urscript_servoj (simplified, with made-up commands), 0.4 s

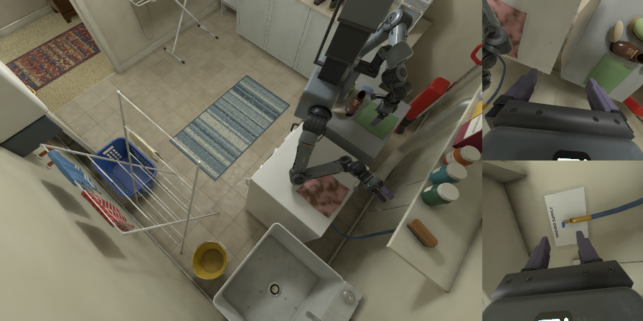R joints 5 33 -21 129 61 -43 -96, 543 -389 1104, 89 -45 0, 1 0 -100, 52. L joints 158 7 -110 108 -51 60 -159, 319 -35 1241, 0 0 -100, 0 100 0, 94. Torso joints 476. Base. Camera -28 -1037 2282, -16 37 -91, 89 46 3
right: servoj([0.0796, 0.5772, -0.3723, 2.2502, 1.0601, -0.7450, -1.6763])
right: rq_move(114)
left: servoj([2.7603, 0.1159, -1.9250, 1.8879, -0.8881, 1.0502, -2.7711])
left: rq_move(0)
set_torso([0.476])
set_base([0.000, 0.000, 0.0000])

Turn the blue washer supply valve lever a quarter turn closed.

halt
